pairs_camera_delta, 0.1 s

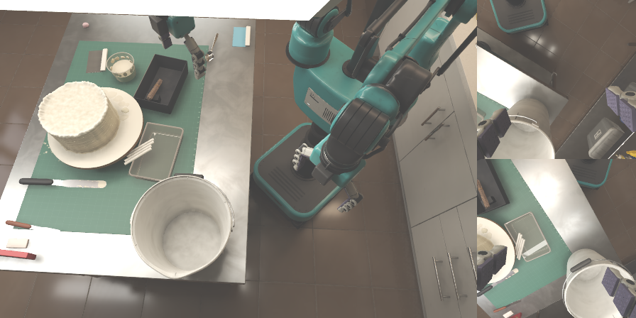R -134 -239 779, 0 42 91, 67 67 -32, 116. L 179 61 703, 0 43 90, 67 67 -32, 116. Camera 1140, 0 -43 -91

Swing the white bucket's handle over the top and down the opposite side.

R: position x=+0 y=+11 z=+24 | L: position x=+0 y=+11 z=+24
